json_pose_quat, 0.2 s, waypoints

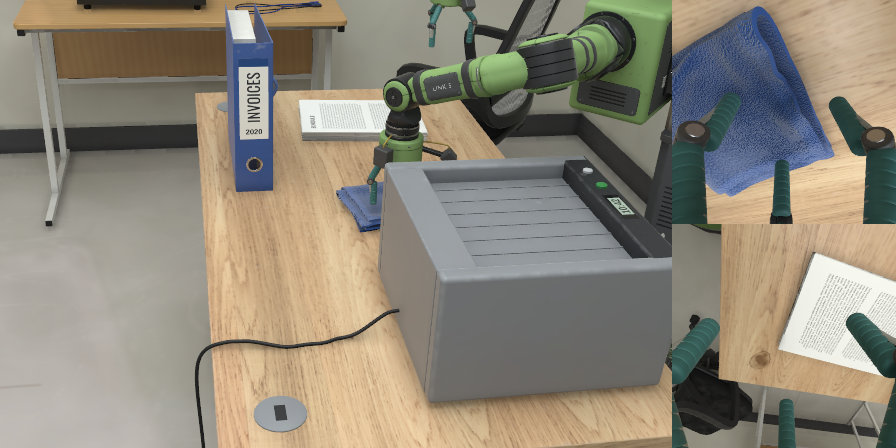R 474 54 225, 0 0 -100, 0 100 0, 102. L 296 519 45, 0 0 -100, -80 59 0, 78. Camera -484 1851 839, 50 -72 -48, -81 -58 4
{"right": {"position": [0.474, 0.054, 0.225], "rotation": [0.000, 0.000, 1.000, 0.000], "gripper": 0.102}, "left": {"position": [0.296, 0.519, 0.045], "rotation": [0.001, -0.450, 0.893, 0.000], "gripper": 0.078}}

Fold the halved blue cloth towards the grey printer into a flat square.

{"left": {"position": [0.273, 0.536, 0.044], "rotation": [0.000, -0.450, 0.893, -0.001], "gripper": 0.081}}
